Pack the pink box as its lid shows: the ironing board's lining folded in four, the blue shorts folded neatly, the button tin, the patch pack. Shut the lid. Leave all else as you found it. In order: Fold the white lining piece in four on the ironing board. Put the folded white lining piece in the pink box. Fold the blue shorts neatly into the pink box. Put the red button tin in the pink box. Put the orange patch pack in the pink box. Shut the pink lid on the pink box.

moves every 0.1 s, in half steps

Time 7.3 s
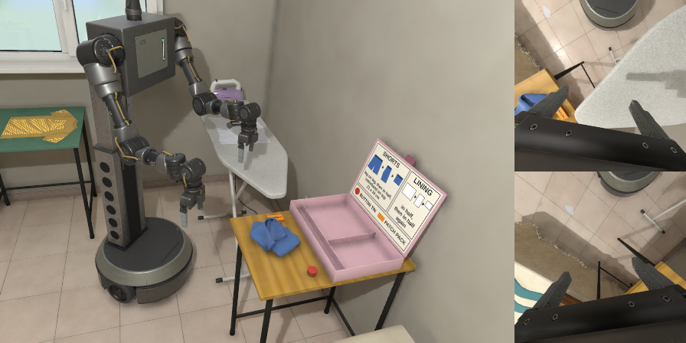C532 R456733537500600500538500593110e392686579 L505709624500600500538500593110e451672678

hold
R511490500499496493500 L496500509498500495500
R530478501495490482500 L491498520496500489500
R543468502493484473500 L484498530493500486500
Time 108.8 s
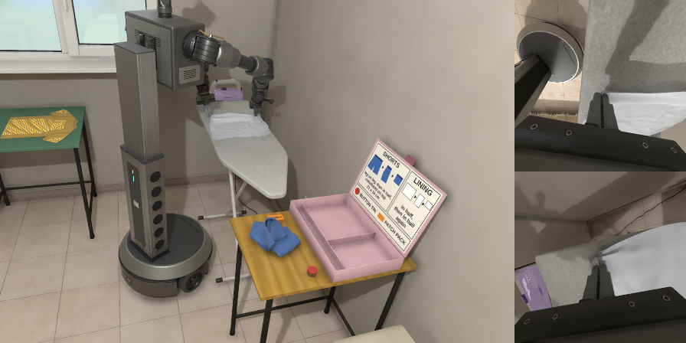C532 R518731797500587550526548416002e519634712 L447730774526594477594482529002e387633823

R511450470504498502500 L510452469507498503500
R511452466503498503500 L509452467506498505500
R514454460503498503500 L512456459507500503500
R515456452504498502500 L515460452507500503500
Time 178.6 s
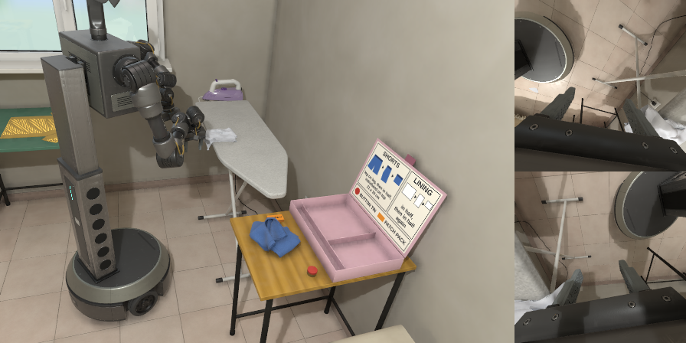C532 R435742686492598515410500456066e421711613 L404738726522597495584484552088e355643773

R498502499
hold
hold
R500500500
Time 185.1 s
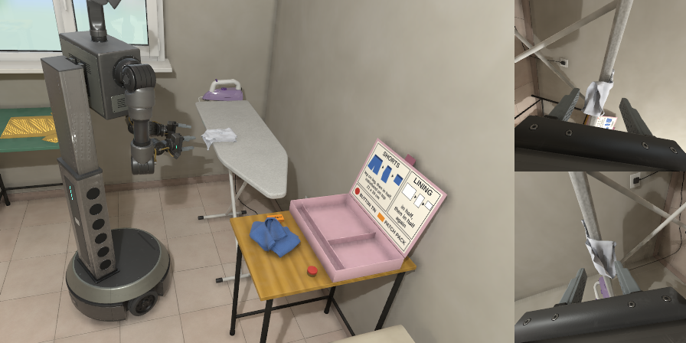C532 R436739703579513560486599496045e392716603 L426742733597512520512401504073e324694753

R537494521502500495500 L542512504502500490500
R537494519501502494492 L540512505502500490500
R535494520501502494500 L538514504503500493500
R532494521502502495500 L537512506503500493500
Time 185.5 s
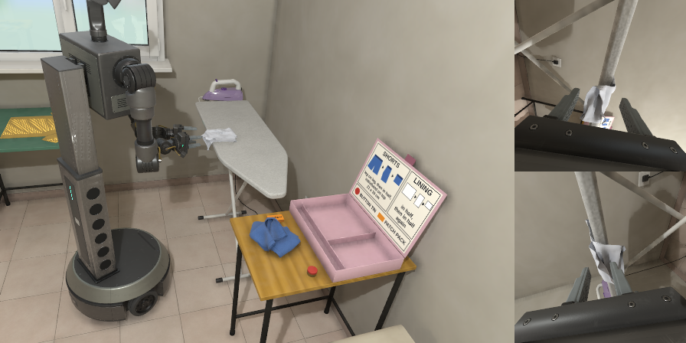C532 R443737707580509559491600497036e396716608 L435744734598505520505400501073e330698745

R521496512 L524506504502498496497
R507498503
L498500499500500500500
hold
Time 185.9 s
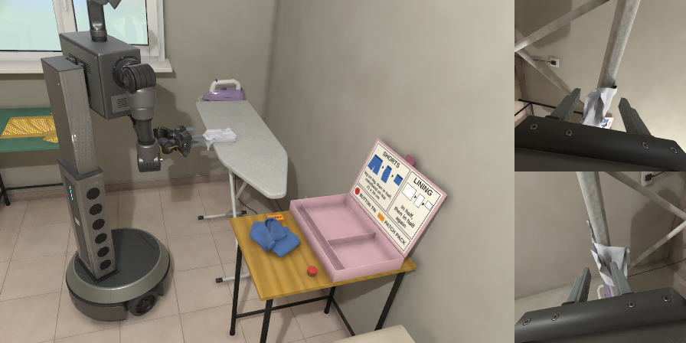C532 R445737708580508559492600498036e398716609 L437745735598504520504400501070e332699742

hold
hold
R512502508 L514500502
R522502514 L526500505
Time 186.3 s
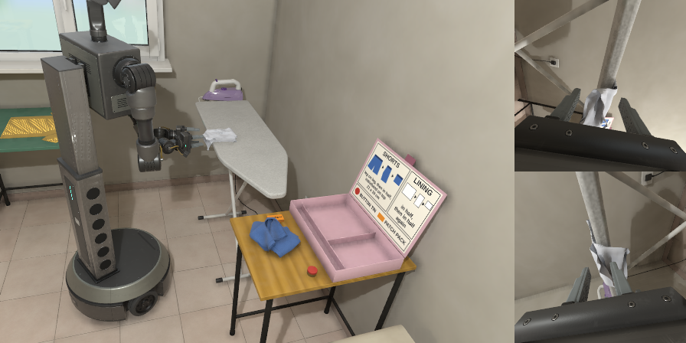C532 R447737709580508559492600498036e398716610 L438745735598503520503400501070e332699742

R527502519 L532500506e529496489
R527500519 L532500508
R526502516 L532498508
R522500514500500500494 L527498508500500500488
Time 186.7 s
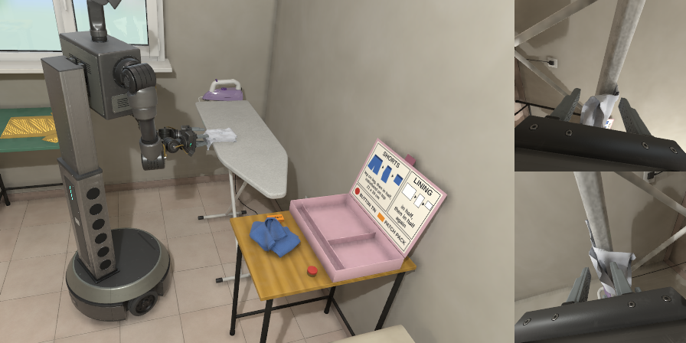C532 R452738713580508559492600498036e401715613 L445745737598504520503400501070e338698739

R513500510 L513498501
R505500504500500500488 L498494499500500500480
L492492499
R498500499500500500490 L492492499500500500490
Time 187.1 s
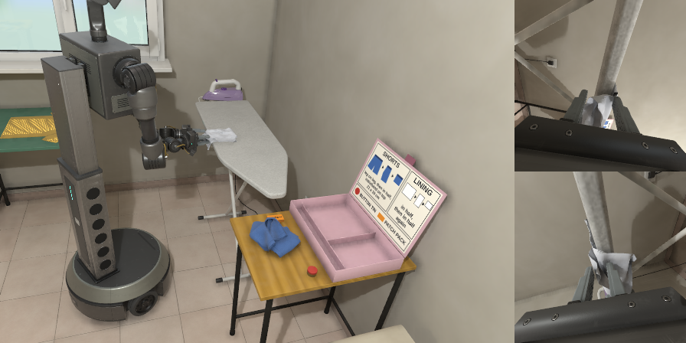C532 R453738714580508559492600498017e402715615 L445744737598504520503400501039e338698740

R501500498500500500490 L493494497500500500487
R501500498500500500497 L493494497500500500486
L495492498
R500498500500500500493 L496492498500500500489
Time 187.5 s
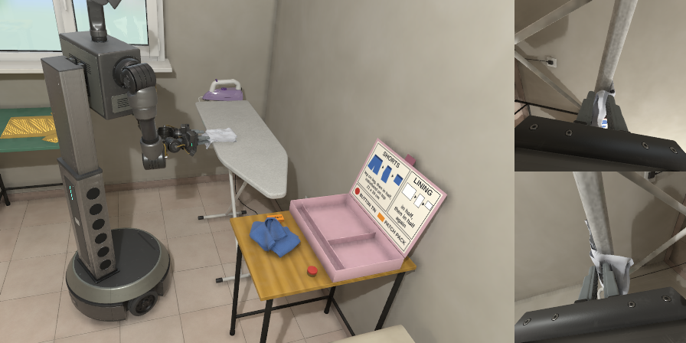C532 R453738714580508559492600498005e402715614 L444742736598504520503400501015e337697742

L498492499
R500500500500500500495 L498492499500500500495
L498492499500500500495
L496492498500500500495
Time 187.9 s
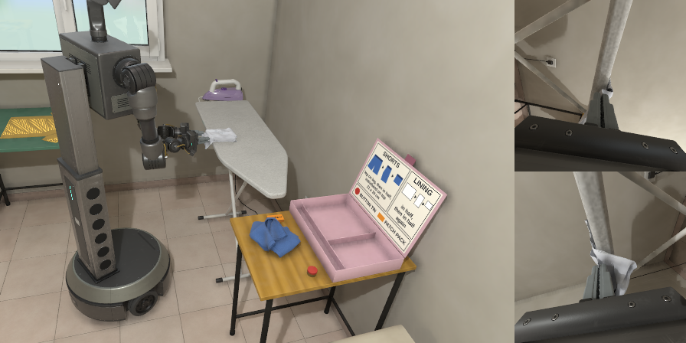C532 R453738714580508559492600498002e402715614 L443741736598504520504400501002e337696743

hold
hold
hold
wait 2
R493500497 L498498499
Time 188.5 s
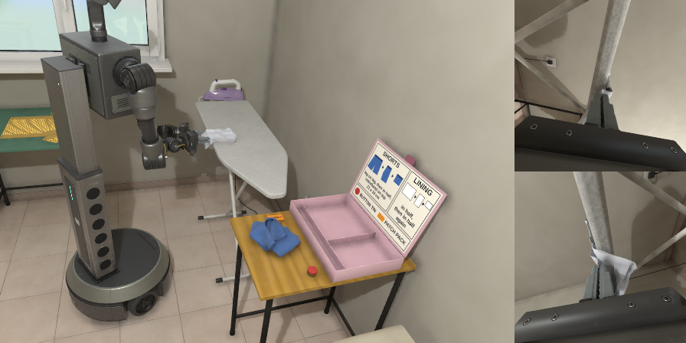C532 R453738714580508559492600498002e402715614 L443740736598504520504400501002e336696744

R486500496
R483500494 L496498500
R481502494 L496498500
R481502494 L496498498
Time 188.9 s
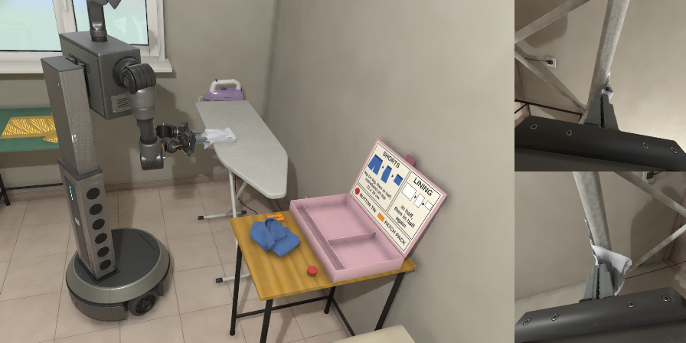C532 R450738712580508559492600498002e400715613 L442740736598504520504400501002e336696745

R483500494 L496498498
R483500494 L496498498
R484502493 L496498498
R484502493 L496498498
